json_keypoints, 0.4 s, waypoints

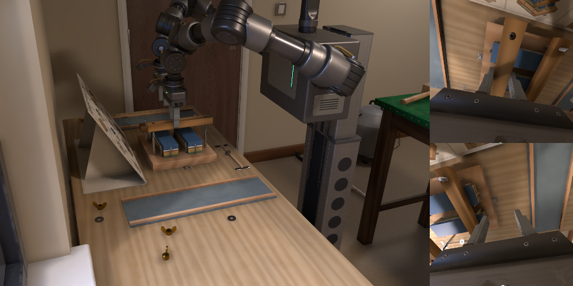R 519 -222 150, 0 0 -100, 5 -100 0, 56. L 529 2 146, 0 0 -100, 5 -100 0, 31. Base. Camera 817 1257 661, -30 -86 -42, -95 32 2
{"right": {"points": [518.9, -222.7, 270.2, 516.8, -184.3, 150.4, 521.0, -260.3, 150.1]}, "left": {"points": [528.9, 1.4, 266.3, 530.5, -23.6, 146.2, 527.7, 27.4, 146.4]}, "base": [0.0, 0.0, 0.000]}

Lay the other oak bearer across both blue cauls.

{"right": {"points": [518.9, -221.6, 270.4, 516.8, -183.2, 150.5, 521.0, -259.3, 150.3]}, "left": {"points": [530.0, -0.7, 262.3, 531.1, -10.7, 142.3, 530.0, 9.3, 142.3]}}
